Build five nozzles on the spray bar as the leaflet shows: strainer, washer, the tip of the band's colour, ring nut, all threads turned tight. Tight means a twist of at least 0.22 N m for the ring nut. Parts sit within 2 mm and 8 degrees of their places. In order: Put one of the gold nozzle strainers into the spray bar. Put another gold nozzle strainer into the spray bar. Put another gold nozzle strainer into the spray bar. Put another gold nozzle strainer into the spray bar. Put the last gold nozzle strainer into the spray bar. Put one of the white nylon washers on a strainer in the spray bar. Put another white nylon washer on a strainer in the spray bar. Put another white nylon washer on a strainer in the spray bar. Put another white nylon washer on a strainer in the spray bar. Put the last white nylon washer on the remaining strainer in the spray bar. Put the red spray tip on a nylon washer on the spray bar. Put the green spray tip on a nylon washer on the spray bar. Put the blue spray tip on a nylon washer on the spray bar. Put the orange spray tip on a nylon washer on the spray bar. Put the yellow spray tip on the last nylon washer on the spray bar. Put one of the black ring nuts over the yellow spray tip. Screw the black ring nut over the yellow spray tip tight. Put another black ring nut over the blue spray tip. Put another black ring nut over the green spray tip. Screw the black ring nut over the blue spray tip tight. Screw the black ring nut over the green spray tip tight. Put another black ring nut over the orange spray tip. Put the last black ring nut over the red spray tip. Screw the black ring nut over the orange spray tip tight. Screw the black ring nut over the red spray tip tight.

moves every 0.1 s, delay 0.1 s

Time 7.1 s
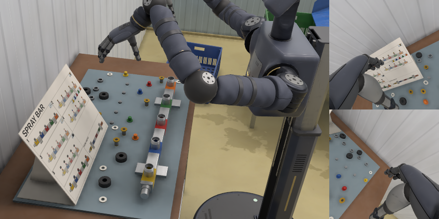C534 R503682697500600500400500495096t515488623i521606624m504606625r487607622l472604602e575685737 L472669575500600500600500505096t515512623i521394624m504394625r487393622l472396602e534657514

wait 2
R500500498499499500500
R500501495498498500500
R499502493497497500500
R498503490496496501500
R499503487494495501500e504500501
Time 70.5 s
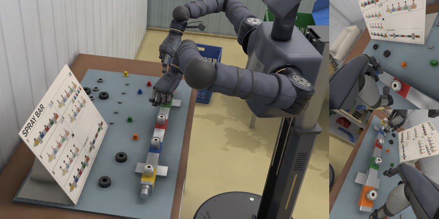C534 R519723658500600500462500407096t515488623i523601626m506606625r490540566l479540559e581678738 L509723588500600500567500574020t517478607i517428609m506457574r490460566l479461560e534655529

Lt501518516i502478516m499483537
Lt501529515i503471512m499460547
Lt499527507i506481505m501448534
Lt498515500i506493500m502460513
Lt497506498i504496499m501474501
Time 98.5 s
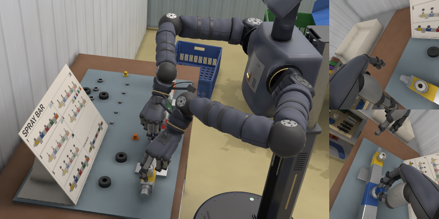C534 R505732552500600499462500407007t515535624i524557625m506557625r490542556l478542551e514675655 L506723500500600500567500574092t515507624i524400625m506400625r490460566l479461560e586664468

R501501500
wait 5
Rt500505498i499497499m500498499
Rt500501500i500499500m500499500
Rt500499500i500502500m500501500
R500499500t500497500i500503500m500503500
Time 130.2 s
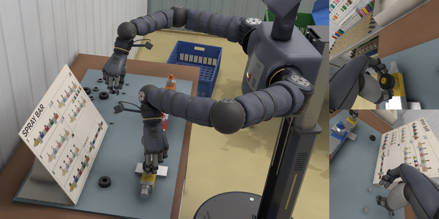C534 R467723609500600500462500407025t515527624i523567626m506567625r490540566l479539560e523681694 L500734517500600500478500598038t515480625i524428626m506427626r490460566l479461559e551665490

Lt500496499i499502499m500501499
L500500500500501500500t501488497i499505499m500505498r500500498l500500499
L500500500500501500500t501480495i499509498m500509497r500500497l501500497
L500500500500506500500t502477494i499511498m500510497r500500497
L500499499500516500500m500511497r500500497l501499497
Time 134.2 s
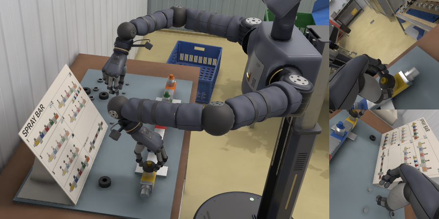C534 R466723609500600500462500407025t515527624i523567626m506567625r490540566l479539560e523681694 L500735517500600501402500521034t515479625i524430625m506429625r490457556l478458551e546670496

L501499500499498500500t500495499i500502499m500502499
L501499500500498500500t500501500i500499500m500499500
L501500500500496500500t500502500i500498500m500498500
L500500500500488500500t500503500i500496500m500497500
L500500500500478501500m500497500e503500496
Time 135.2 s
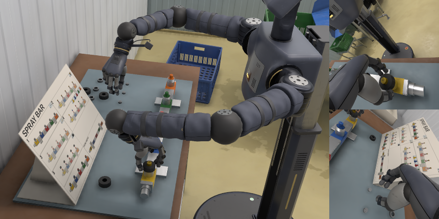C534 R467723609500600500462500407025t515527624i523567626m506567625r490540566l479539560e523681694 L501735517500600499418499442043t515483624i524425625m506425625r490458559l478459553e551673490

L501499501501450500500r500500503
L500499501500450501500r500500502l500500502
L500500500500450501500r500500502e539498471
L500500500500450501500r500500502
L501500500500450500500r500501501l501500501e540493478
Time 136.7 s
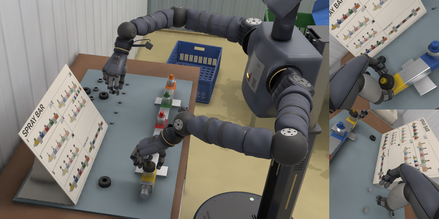C534 R467723609500600500462500407025t515527624i523567626m506567625r490540566l479539560e523681694 L500735517501600500599499489043t515482625i524424625m506424625r490460566l478461559e588669467

L499500500500453500500
L499499500499450500500
L499499500499450500500e458493524
L499500500500450500500
L500500499500449499500e459492531
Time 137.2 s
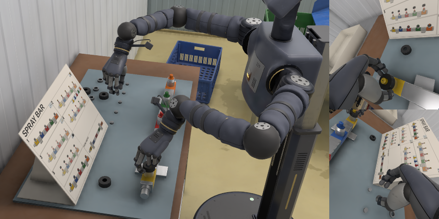C534 R467723609500600500462500407025t515527624i523567626m506567625r490540566l479539560e523681694 L500735517499600501570500571043t515482625i524424625m506424625r490460566l478461559e572670473

L501501499499449499500
L500500500499452499500e468498529
L501500501500460499500e476491525
L501499500500470499500e484485520
L500499499500481499500e490489514
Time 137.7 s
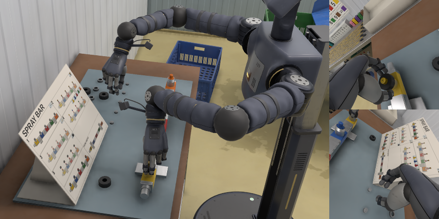C534 R466723609500600500462500407025t515527624i523567626m506567625r490540566l479539560e523681694 L500735517500600500487500599043t515483625i524424625m506424625r490460566l478461559e553666489

L500500500500490500500e495492508
L500500500500496500500
hold
hold
L501500500500501500500t500497500i500502500m500503500
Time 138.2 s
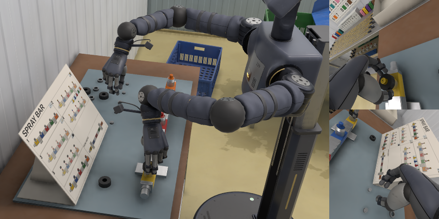C534 R467723609500600500462500407025t515527624i523567626m506567625r490540566l479539560e523681694 L500735517500600500478500598043t515483625i524424625m506424625r490460566l478461559e551664491

L501500500500502500500t500494500i500505500m500505500
L500500500500502500500i500505500m500505500
L500500500500502500500t500500499i500505500m500505500
Lt500494499i500502500m500502499
L500500500500503500500t501486497i499505499m500506498r500500498l500499498
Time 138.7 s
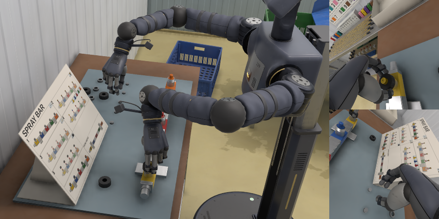C534 R467723609500600500462500407025t515527624i523567626m506567625r490540566l479539560e523681694 L500735517500600500481500598037t515481624i524429626m506429626r490460566l478461559e552664490

L500500500500512500500t501477495i499508498m500509497r500500497l501500497
L500500500500524500500t501477494i499509497r500500497l501499497
L500499500500538500500t501477494i499510497m500511496r500500497l501499497e519493482
L499499499500549500500r500500497
L499500500500553501500i499510498r500500497l500500498e535497470
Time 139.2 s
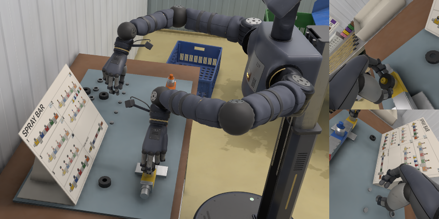C534 R467723610500600500462500407025t515527624i523567626m506567625r490540566l479539560e523681694 L500735517501600500526500596034t515478624i524429625m506429625r490460562l479460555e557662486

L500499500501554501500m500510497r500500497l500500498
L500499500501554500500
L500500501500553500500r500499498l500499498e542508474
L500499501500549501500
L500500501500545500500
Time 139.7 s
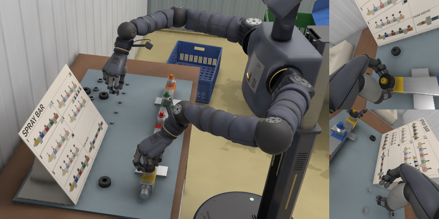C534 R467723609500600500462500407025t515527624i523567626m506567625r490540566l479539560e523681694 L500735517501600500598499520034t515478624i524429625m506429625r490459558l479459552e582665469

L500500501500541500500r500499499l500499499e519502492
L500500501501536500500
L500499501501533500500
L500500501500532501500r499499499e503513497
L500500501500533501500e499518498
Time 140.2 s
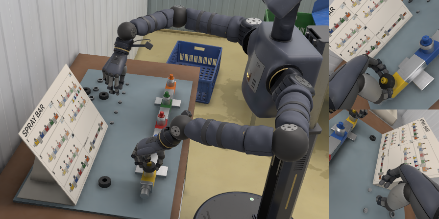C534 R467723609500600500462500407025t515527624i523567626m506567625r490540566l479539560e523681694 L500735517500600500589500454034t515479624i524429625m506429625r490458557l478458551e588668467

L500499500500534500500e494518500
L500500501500535500500
L501500501500539500500
L501499501500544500500
L501500501500549500500e465503517
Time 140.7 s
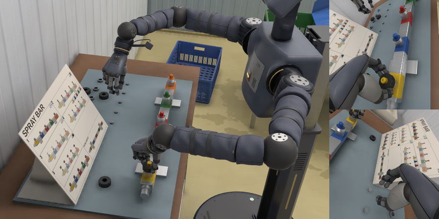C534 R467723609500600500462500407025t515527624i523567626m506567625r490540566l479539560e523681694 L500735517500600500544499410034t516478624i524429625m506429625r490458556l478458551e583674468

L501500501500553500500
L501499500500554500500
L501499500500555500500e457502531
L501500500499555500500
L501499500499555500500e466496533
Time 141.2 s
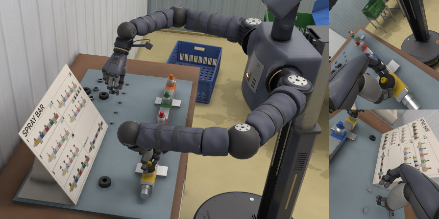C534 R466723609500600500462500407025t515527624i523567626m506567625r490540566l479539560e523681694 L500735517499600501448500415034t516478624i524429625m506429625r490458556l478458551e562676479

L501499500499555500500
L501499500499555500500
L501499500498550500500e485492520
L501499500498541500500e490485515
L501499499499530500500
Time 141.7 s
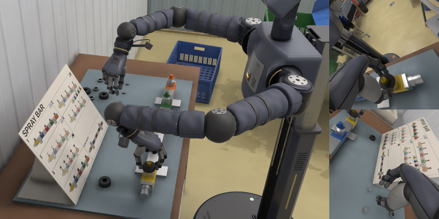C534 R466723609500600500462500407025t515527624i523567626m506567625r490540566l479539560e523681694 L500735517500600501400500495034t516479624i524429625m506429625r490458556l478458551e548675493

L501499499499519500500e497492505
L501499499499511501500
hold
hold
L500499499499500500500
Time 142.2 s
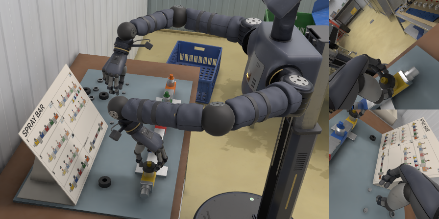C534 R466723609500600500462500407025t515527624i523567626m506567625r490540566l479539560e523681694 L500735517500600501402499521034t516479624i524429625m506429625r490458556l478458551e546671496

hold
hold
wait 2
L501498499t499478495r500499499
hold
hold
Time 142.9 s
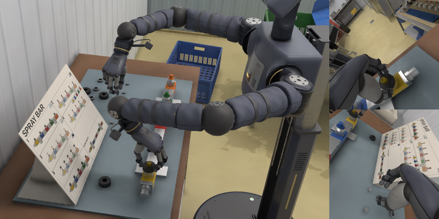C534 R466723609500600500462500407025t515527624i523567626m506567625r490540566l479539560e523681694 L500735517500600500402500521034t515479624i524429625m506429625r490457556l478458551e546671496

hold
L501498499500499500500t501488498i499505499m500505498
L501498499500498500500t501500500i500499500m500501500
L501499500500498500500t500501500i500498500m500499500
L501499500500497500500t501502500i500497500m500497500
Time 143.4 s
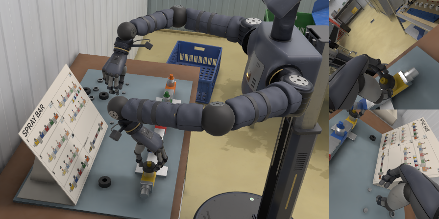C534 R466723609500600500462500407025t515527624i523567626m506567625r490540566l479539560e523681694 L500735517500600500402500520036t514480625i524429625m506429626r490457556l478458551e546671496

L500499500500488500500t500503500i500496500m500496500
L500500500500478500500i500498500
L501500500500465500500e504505492
L501500500500455500500t501500500r500502504l501502503
L501500500500451500500t501499500r500501504l500501503e516502480
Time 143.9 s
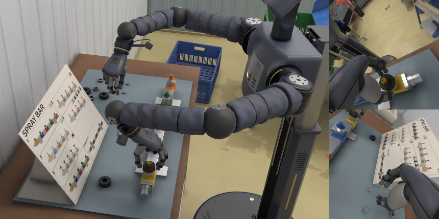C534 R467723609500600500462500407025t515527624i523567626m506567625r490540566l479539560e523681694 L501735517500600500401500486044t514484625i524425625m506424626r490457556l478458551e547672494

L501500500500450500500i500499500r500502507l500502505
L500499500500449501500r500500504
L500500501501450501500r500500503e533500469
L501500501501450500500r500500502l501500502
L501499501500450500500r500500502
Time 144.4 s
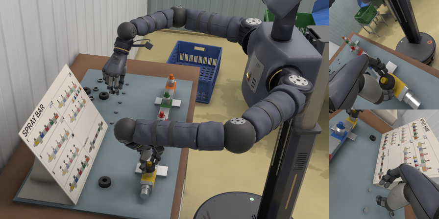C534 R467723609500600500462500407025t515527624i523567626m506567625r490540566l479539560e523681694 L501735517500600499463499407043t515483625i524424625m506424626r490459563l478461557e565674478

L500499500500450501500r500500502l501500502e541494474
L500500500500450501500
L500500501500453501500r500501501l500500501
L500499501500457501500r500501501l500500501e529490488
L500499501501461501500
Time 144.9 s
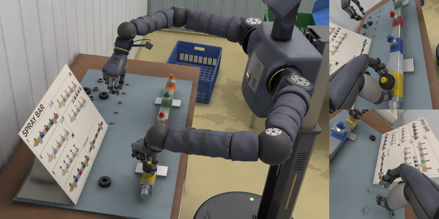C534 R467723609500600500462500407025t515527624i523567626m506567625r490540566l479539560e523681694 L501735517501600499552499415043t515483625i524424625m506424626r490459566l479461559e584670468

L500499501501465501500e515487496
L500500501500468500500e509491498
L500500501500468499500e505502498
L500501500500467499500e503511497
L499500499500467500500e498514499
